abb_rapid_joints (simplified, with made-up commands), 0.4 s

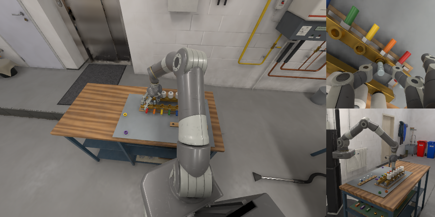R joints 24 49 24 87 -35 58 -107, 673 -71 104, -1 6 -100, -11 99 6, 8, tips 0 -17 175, 30 99 175, 0 14 177, -30 96 176. Torso joints 837. Base. Head -22 51. Camera 11 128 861, 59 -24 -77, -38 -92 0
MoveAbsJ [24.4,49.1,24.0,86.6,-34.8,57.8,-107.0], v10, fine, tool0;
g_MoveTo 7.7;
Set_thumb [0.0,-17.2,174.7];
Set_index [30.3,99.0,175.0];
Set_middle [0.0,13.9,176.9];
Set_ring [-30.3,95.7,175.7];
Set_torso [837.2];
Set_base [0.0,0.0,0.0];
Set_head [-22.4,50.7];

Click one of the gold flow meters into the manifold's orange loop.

MoveAbsJ [24.1,50.4,23.7,86.2,-34.9,56.9,-106.6], v20, fine, tool0;
g_MoveTo 0.0;
Set_thumb [0.0,6.1,163.3];
Set_index [30.3,98.9,175.1];
Set_middle [0.0,-21.8,156.3];
Set_ring [-30.3,95.3,175.9];
Set_base [0.2,0.0,0.0];
